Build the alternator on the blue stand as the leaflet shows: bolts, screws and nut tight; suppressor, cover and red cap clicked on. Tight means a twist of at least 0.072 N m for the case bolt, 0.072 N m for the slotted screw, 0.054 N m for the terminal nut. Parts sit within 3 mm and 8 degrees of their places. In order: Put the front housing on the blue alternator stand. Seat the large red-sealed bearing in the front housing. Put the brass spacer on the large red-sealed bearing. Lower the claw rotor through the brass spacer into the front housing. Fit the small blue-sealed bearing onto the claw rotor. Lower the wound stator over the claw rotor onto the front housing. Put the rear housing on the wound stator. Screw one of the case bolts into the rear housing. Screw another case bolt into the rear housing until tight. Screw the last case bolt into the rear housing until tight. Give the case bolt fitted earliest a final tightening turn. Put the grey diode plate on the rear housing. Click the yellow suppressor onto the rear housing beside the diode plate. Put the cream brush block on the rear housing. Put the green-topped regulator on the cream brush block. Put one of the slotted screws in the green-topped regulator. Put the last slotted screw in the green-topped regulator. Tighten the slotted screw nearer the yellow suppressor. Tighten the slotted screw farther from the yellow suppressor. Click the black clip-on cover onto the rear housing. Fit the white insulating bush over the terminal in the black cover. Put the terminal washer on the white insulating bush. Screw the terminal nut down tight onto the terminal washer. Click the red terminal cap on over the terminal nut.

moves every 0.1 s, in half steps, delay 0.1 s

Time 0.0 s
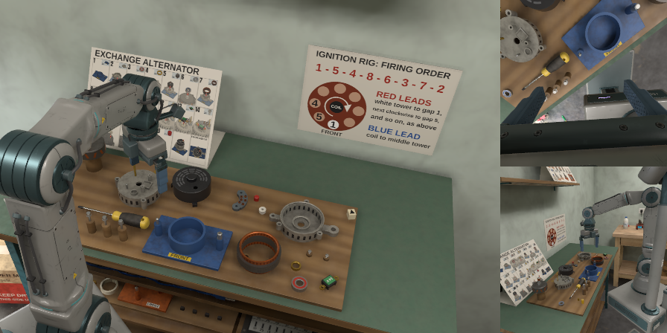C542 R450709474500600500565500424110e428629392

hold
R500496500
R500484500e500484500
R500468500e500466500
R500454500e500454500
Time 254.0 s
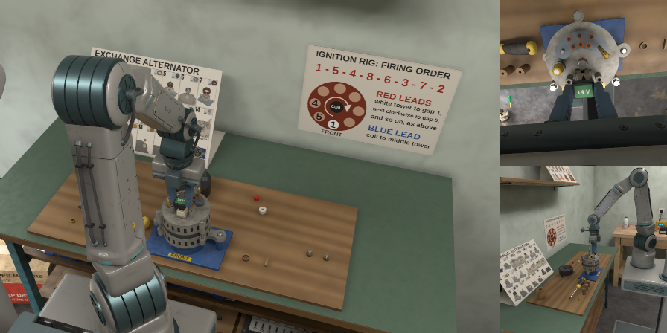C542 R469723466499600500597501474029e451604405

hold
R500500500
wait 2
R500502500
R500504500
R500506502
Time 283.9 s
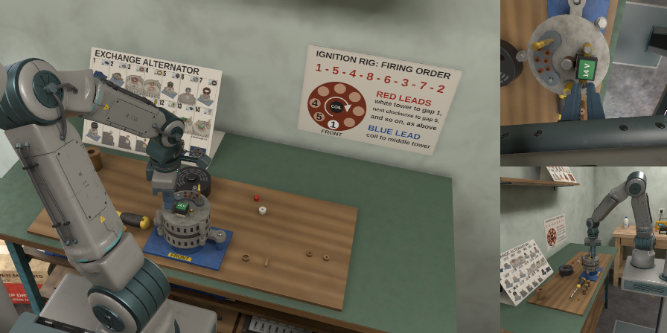C542 R462727469499600500484500401008e419614415

R501500506500570500500
R500500502500520498510
R498500499502458500507
R497500495500410500500
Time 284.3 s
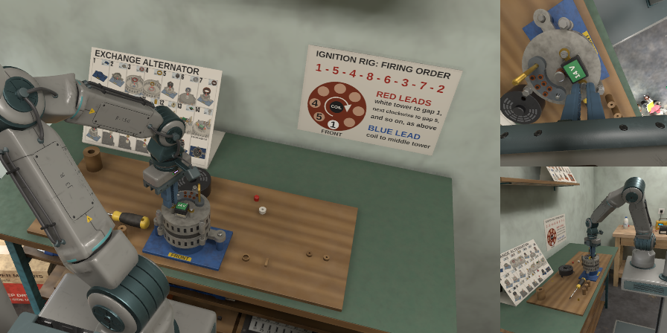C542 R462727470499600500438499421018e410621419

R498500492500388500500
R501500494500392500500
R499500496500430500500
R500500498500480500485
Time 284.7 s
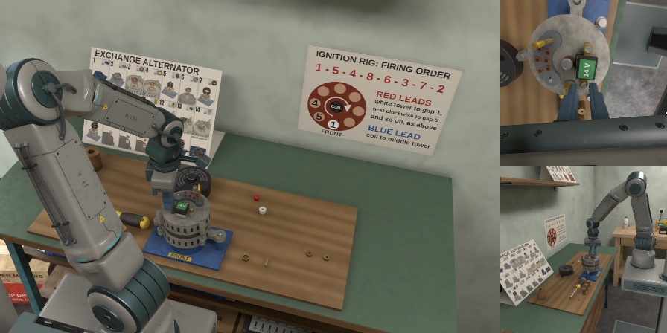C542 R462728469499600500503500400015e422613414

R500500502500542500500e469516510
R501500506500588500500
R502500508500612500500
R504500507500608500500
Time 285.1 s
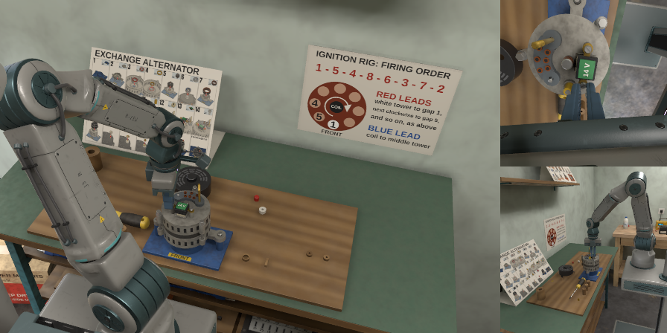C542 R462728469499600500485500401008e419615415

R503500505500570500500
R500500502500520500510
R500500498502460500507
R499500494500412500500e546466476
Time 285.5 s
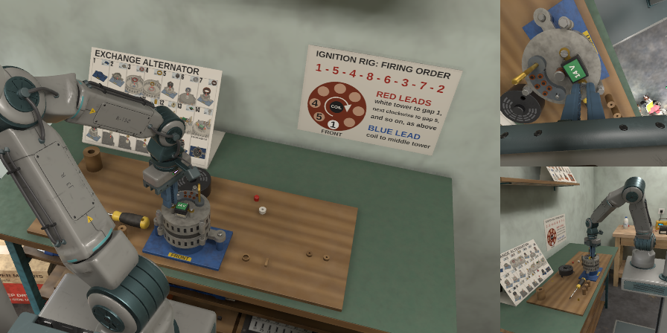C542 R462728470499600500439499421016e410620418

R498500492500388500500
R499500494500392500500
R499500496500430500500
R500500498500480500485
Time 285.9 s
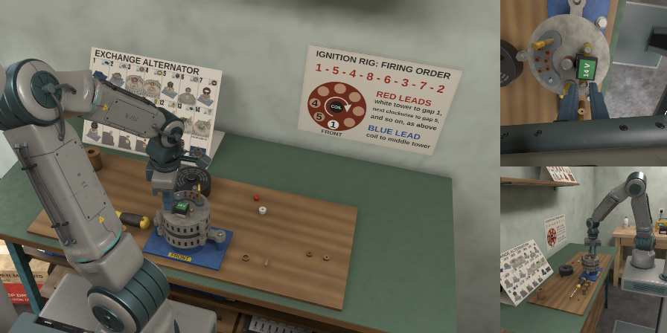C542 R462728469499600500503500400015e422613414

R499500502500542500500
R499500506500588500500e439530521
R502500508500610500500
R502500508500608500500
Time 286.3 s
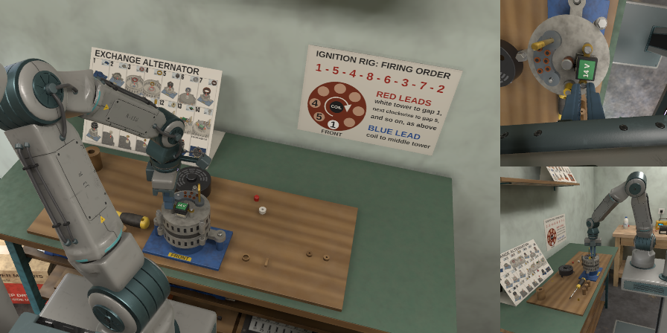C542 R462728469499600500484500401008e419615415

R501500506500570500500
R500500502500520500510
R498500499500458500507
R497500495500412500500
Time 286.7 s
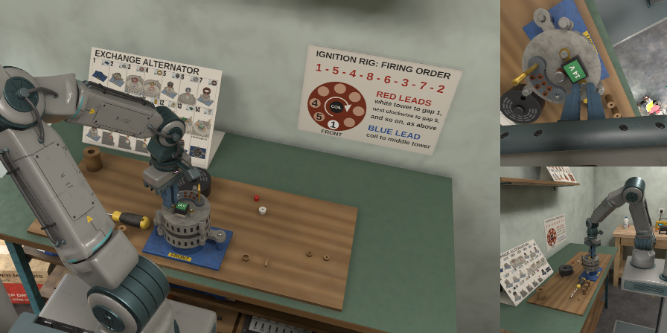C542 R462728470499600500439499421018e410620419

R498500492500390500500
R500500492500392500500e562464475
R499500496500430500500
R500500500500480500485
